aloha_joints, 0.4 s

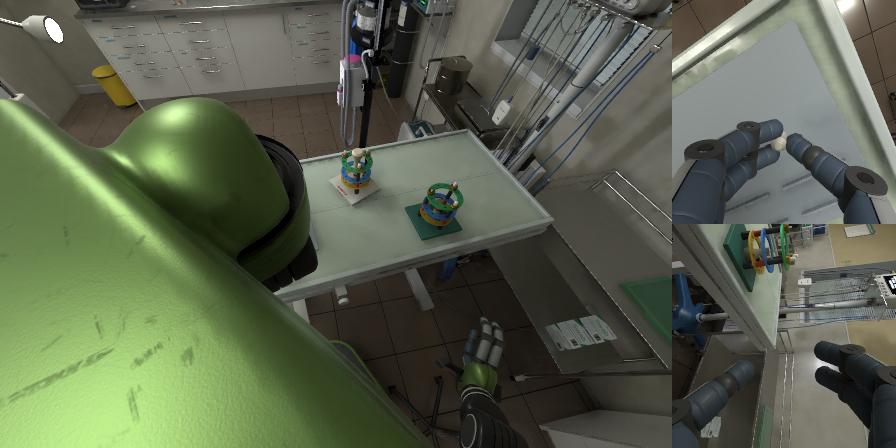R joints -24 -35 144 0 -68 0, 407 -71 198, 90 40 -17, 16 7 99, 49, tips 0 -34 145, 12 33 146, -12 33 146. L joints 82 39 65 29 -78 130, 216 858 112, -3 -1 -100, 85 53 -4, 2, tips 0 10 146, 12 -9 147, -12 -10 147. Torso joints 655. Base. Head 52 57. Camera 74 58 812, 34 43 -84, 79 -62 0
[1.433, 0.678, 1.135, 0.498, -1.369, 2.275, 0.02, 0.000, 0.010, 0.146, 0.012, -0.009, 0.147, -0.012, -0.010, 0.147, -0.425, -0.618, 2.508, 0.001, -1.187, 0.006, 0.39, 0.000, -0.034, 0.145, 0.012, 0.033, 0.146, -0.012, 0.033, 0.146, 0.655, 0.000, 0.000, 0.000, 0.907, 0.987]

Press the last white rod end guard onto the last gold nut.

[1.300, 0.540, 1.474, 0.516, -1.581, 2.324, 0.00, 0.000, 0.006, 0.144, 0.012, -0.006, 0.145, -0.012, -0.008, 0.146, -0.426, -0.617, 2.507, 0.001, -1.187, 0.006, 0.39, 0.000, -0.034, 0.145, 0.012, 0.033, 0.146, -0.012, 0.033, 0.146, 0.655, 0.000, 0.000, 0.000, 0.906, 0.987]
